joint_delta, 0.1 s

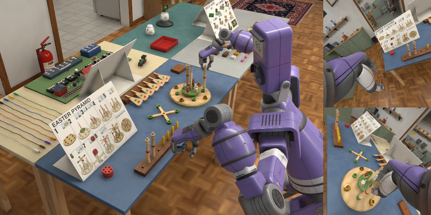R joints 109 89 -67 75 115 -70 -45, 475 -539 188, 3 2 -100, 88 47 4, 6, tips 15 30 125, 17 57 126, 6 45 64, -10 42 56. L joints 16 89 63 125 94 -99 36, 383 359 342, 0 0 -100, -100 -4 0, 24, tips 15 -19 124, 15 -75 126, 6 -43 74, -10 -40 66. Torso joints 331. Base. Camera 195 1227 1167, 24 -78 -58, -96 -29 0

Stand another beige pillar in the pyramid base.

R497501498502503506495494t501510498i500491497m500500500r500500500 L500500500500500500500499i500500499m500500500r500500500 B500500500
